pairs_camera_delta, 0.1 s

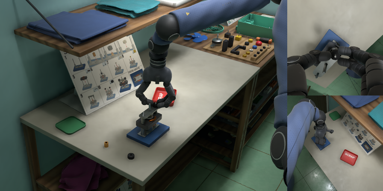R 47 38 1498, -3 86 50, 100 3 1, 14, tips 0 -21 158, 15 16 160, -15 17 160. Base. Camera 904, 3 -86 -50

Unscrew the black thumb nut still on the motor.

position x=+0 y=+0 z=+0 rotation rx=+0.0 ry=+0.1 rz=+0.1 grip=-1 thumb thumb_x=+0 thumb_y=-1 thumb_z=+0 index index_x=+0 index_y=+1 index_z=+0 middle middle_x=+0 middle_y=+1 middle_z=+0 | base forward=+0 left=+0 turn_left=+0.0
